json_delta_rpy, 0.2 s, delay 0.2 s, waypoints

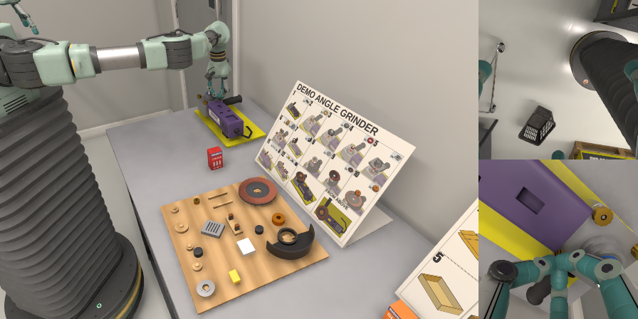R 553 -519 102, 2 -1 -100, 55 83 0, 0, tips 0 -8 144, 7 0 143, -3 3 143. L 390 228 338, 0 0 -100, 0 -100 0, 142, tips 0 82 147, 71 -41 147, -71 -41 147. Base. Camera -517 -954 663, 75 25 -61, 31 -95 0

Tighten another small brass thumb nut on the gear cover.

{"right": {"position": {"x": -0.8, "y": 1.1, "z": 12.7}, "rotation": {"roll": 0.7, "pitch": 1.1, "yaw": -0.3}, "grip": 0.06, "thumb": {"thumb_x": 0.0, "thumb_y": 14.0, "thumb_z": -7.9}, "index": {"index_x": -20.2, "index_y": -7.0, "index_z": -11.9}, "middle": {"middle_x": 15.0, "middle_y": -10.0, "middle_z": -11.0}}, "left": {"position": {"x": 2.8, "y": -2.8, "z": -0.4}, "rotation": {"roll": 0.1, "pitch": 0.0, "yaw": 0.0}}, "base": {"forward": 0.1, "left": 0.2, "turn_left": 0.0}}
